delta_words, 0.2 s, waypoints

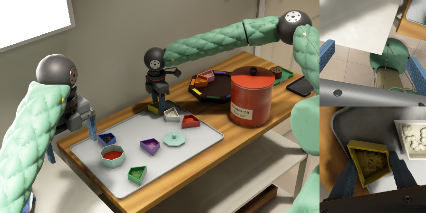R -50 948 1380, 1 100 0, 48 -1 -88, 48. L -249 663 800, 0 100 0, 75 0 66, 110. Camera 982, -3 57 82, 100 5 0

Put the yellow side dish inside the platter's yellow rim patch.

R up 17 close 6 L right 0 tipaway 0
